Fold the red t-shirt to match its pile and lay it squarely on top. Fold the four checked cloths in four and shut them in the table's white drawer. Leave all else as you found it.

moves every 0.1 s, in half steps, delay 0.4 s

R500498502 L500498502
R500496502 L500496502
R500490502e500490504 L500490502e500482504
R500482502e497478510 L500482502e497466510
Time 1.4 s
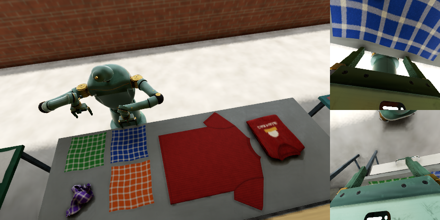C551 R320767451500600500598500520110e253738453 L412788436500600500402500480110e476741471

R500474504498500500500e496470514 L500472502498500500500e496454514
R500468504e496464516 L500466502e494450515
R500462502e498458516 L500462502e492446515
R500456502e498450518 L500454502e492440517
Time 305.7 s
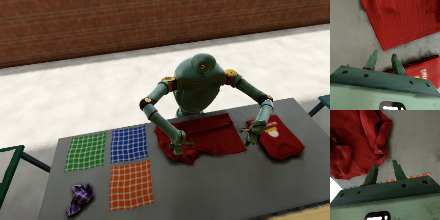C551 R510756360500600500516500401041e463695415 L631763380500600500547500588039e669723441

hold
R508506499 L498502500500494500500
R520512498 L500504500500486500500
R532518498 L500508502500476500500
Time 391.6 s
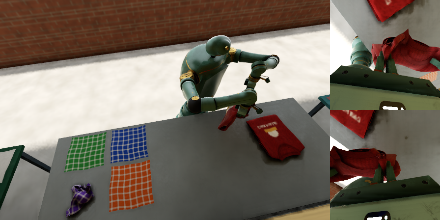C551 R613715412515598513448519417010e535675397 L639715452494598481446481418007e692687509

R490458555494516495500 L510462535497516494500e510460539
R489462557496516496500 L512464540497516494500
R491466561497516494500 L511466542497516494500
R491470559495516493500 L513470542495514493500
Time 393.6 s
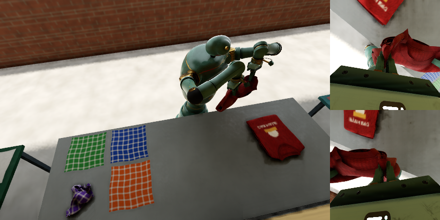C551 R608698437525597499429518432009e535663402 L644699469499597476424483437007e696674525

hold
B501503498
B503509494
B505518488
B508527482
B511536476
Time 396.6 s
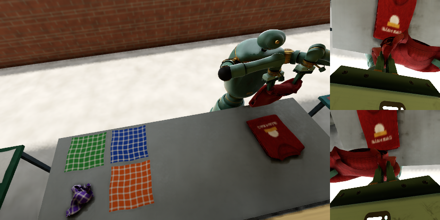C551 R668698446522597488406518472009e587663448 L714698458488597479404483479007e787674483

R498498500
hold
hold
hold
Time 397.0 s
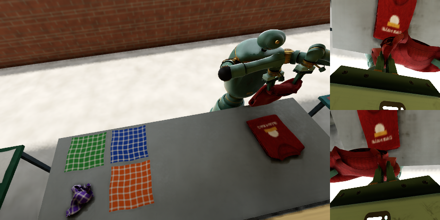C551 R668699446522597488406518472009e587663448 L714698458488597479404483479007e786674484

hold
hold
hold
hold
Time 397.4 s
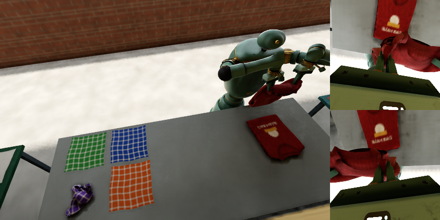C551 R668699446522597488406518472009e587663448 L714698458488597479404483479007e786674484

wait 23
R496510502 L498510500
R494522499502502502500 L496524500502500500500
R493538491 L495538493504502500500
R496546483504502502500 L496546485504502500500
R499548476506502503500 L499548478506502503500
R502544468506504503500 L501544472508502503500e498550484
R505536460506502503500 L506536464508502501500
R509526455506502503500 L509526459506500501500
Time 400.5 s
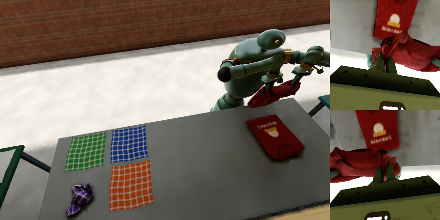C551 R667705444521597489405518473009e586667446 L713705456487597481404483479007e786679482

R510522451506500503500 L511522457506500501500
R512520451506500503500 L511520457506500501500
R512522451506500503500 L511522455504500500500
R512524451 L509524455504500500500
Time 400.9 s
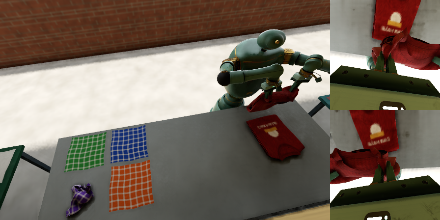C551 R668713436519598494405517475009e587672443 L714713449485598486404482479007e786687479

R511528453504502500500 L511528457504500500500e487532486
R511528453504502500500 L511528459504498500500e489534489
R511530453504500502500 L511530459504498500500e487532488
R511530455504500502500 L511530459
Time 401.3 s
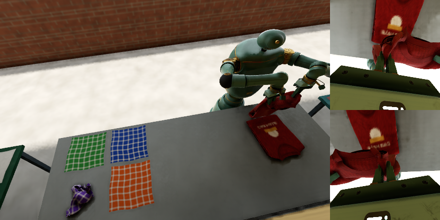C551 R671718425518598498404517476009e591674441 L716718440484598490404482479007e784692477

R511532457 L511532459502500500500
R511532457502500500500 L511530459502500500500
R511532455502500502500 L511532459504500500500
R511532455504500502500 L513532457
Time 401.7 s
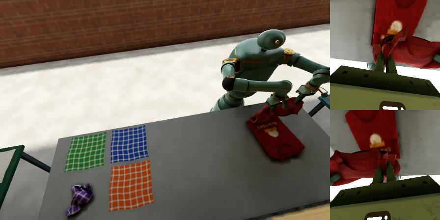C551 R674724416517598501404517477009e596677438 L718724431484598493404482477007e781698474

R511534457 L513534457
R509534457 L511534457500500500500
R509534457 L511534459e475532489
R511536457 L511534459
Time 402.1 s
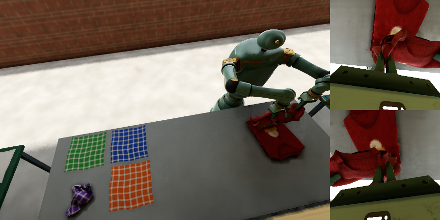C551 R676730408517599504404517477009e603681436 L720730423483598496404482477007e778703472

R511538459 L511536459
R510536463 L511536461
R508528469 L510530467
R505522476 L507522477
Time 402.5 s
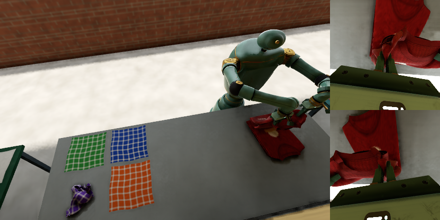C551 R678737398517598505404517477009e609685434 L722737414482598497404482477007e773709470

L505510489
R500504498
L500500500
hold
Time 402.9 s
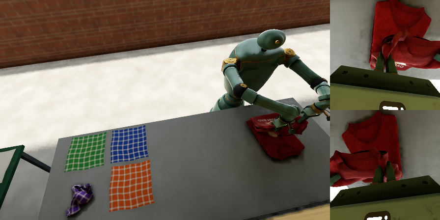C551 R680744391517598505404517477009e615689433 L724744406482598497404482477007e769713468

R498498500
hold
hold
hold
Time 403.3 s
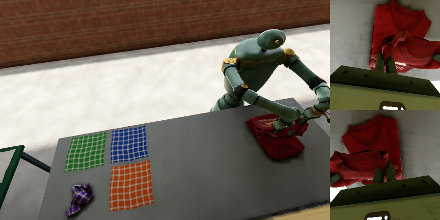C551 R680745390517598504404517477009e615690433 L724745405483598496404482477007e769713468

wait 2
R500496502 L502496502
Re498500498 Le502506496
Re494506495 L500496502e505510493
R498498500e493512493 Le509510491
Re493512491 Le511508489
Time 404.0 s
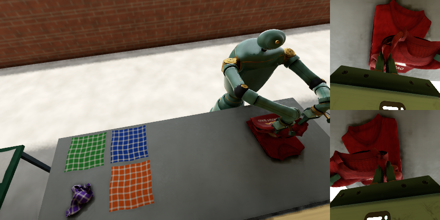C551 R680745390517598504404517477009e615689433 L724745405482598496404482477007e769713468

Re493514491 Le512512487
Re493518489 Le512512485
Re495518489 Le512512485
Re495516491 Le510512487
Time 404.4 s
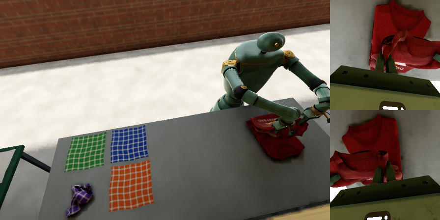C551 R680745390517598504404517477009e614691432 L724745406483598496404482477007e770715466

R500498500e497516492 L500498502e509510489
Re497514492 L500500502e507508491
R498502502e497512494 Le507508493
Re498506496 L502500500
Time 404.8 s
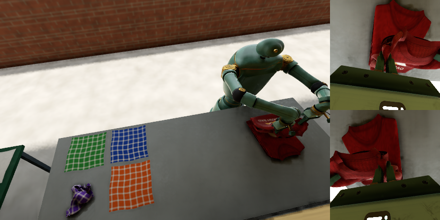C551 R680745390517598504404517477009e613695430 L724745405483598496404482477007e773718463

R500500502
hold
hold
L500500502
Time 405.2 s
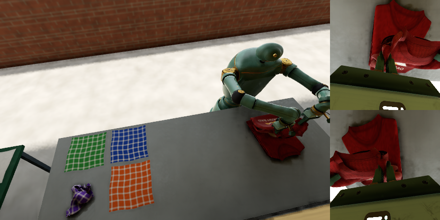C551 R680745390517598504404517477009e612698429 L725745405483598496404482477007e774720462

hold
hold
R501504494 L503506494
R502512486498502500500 L506512487498500498500
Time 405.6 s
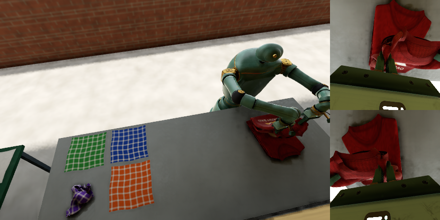C551 R680745390517598504404517477009e612698429 L725745406483598496404482477007e774720462

R505522478 L507522477
R505528472498502500500 L509526471
R507530471496500500500 L510530469496500500500
R507532471 L510532469
R507532471496502500500 L510532469496500498500
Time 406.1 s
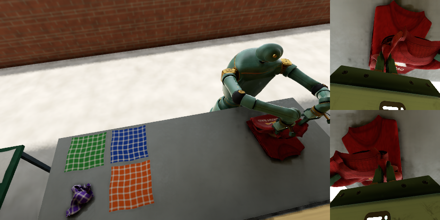C551 R681747388517598504404518477009e614699428 L725747404483598496404483477007e772721461

R507532471496502500500 L510534469496502498500
R505534472496500500500 L509534471496500498500
R507534473496500500500 L507534471496500498500
R507534475496500500500 L509534471494500497500
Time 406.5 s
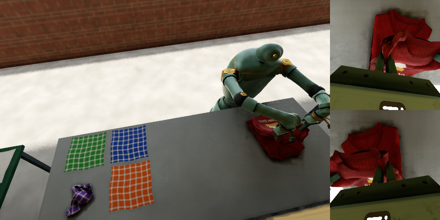C551 R682753382518598502404518477009e619704427 L727753397483598494404482477007e769726459

R507534475494500499500 L507536473
R505536476 L509536473494500499500
R505538478496502500500 L507536475
R504538480496502500500 L508538479496500498500
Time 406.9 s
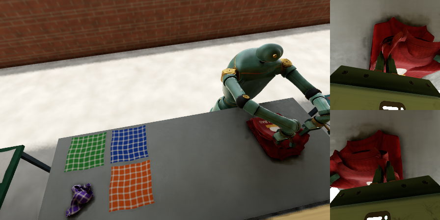C551 R684761376518598500404518477009e624708427 L729761390484599493404483478007e764730458

R504538482496500500500 L506540481496500498500
R504532486496500500500 L504534486494500499500
R503524492 L503524492
R500512498 L502512498
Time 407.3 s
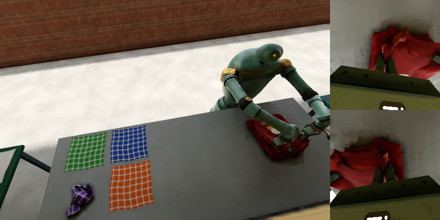C551 R685769371519598498404518477009e628714427 L730769385485598490404483479007e761733457

L502504500
hold
R500502500
R498502500498500502512 L502500500500500498514
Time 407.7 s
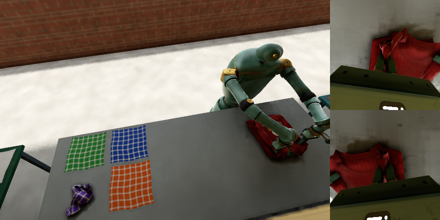C551 R686775368519598496404518476009e631717427 L731775382485598488404483479007e759735458

R494500499 L506498501
R488498497500500500528 L512496503500500500532
R478496495 L523496507
R468498494 L533498510
